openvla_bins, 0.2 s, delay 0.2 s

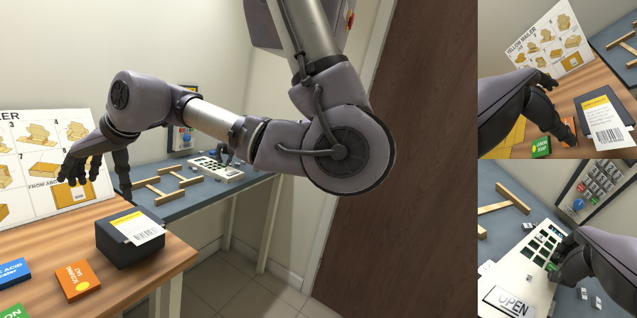R -69 12 1147, -16 93 33, -82 -31 49, 25, tips 15 27 124, 22 67 125, 5 67 126, -11 40 64, -27 37 58. L -270 55 517, -13 94 32, 89 26 -38, 96, tips 15 12 123, 26 -105 124, 5 -106 125, -16 -106 122, -40 -102 103. Base. Camera 443, 13 -94 -32

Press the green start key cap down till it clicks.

125 131 131 128 128 127 65 128 128 128 128 128 128 128 128 128 128 128 128 128 128 128 128 128 128 128 128 128 255 128 128 128 128 128 128 128 128 128 128 128 128 128 128 128 128 128 128
